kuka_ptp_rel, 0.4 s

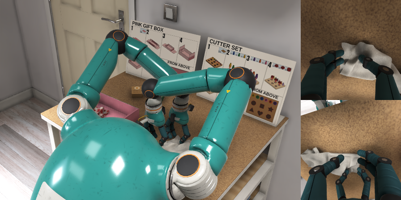R joints 146 31 -89 117 106 -75 36, 328 68 79, 11 -2 -99, 22 98 0, 32, tips 0 -25 145, 12 24 146, -12 24 147. L joints 147 48 -112 113 -68 62 -18, 437 48 30, 0 4 -100, -18 -98 -4, 35, tips 0 27 146, 12 -24 147, -12 -25 146. Torso joints 344. Base. Camera -496 -550 897, 67 53 -53, 62 -78 0

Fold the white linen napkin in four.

R: PTP_REL {A1 0.01, A2 -0.05, A3 0.00, A4 -0.04, A5 0.01, A6 -0.01, A7 0.00}
R: GRIP(32.0)
L: PTP_REL {A1 -1.07, A2 0.48, A3 -0.01, A4 0.44, A5 -0.89, A6 -1.73, A7 0.16}
L: GRIP(33.3)
L: SET_thumb({thumb_x 0.0, thumb_y -1.0, thumb_z -0.1})
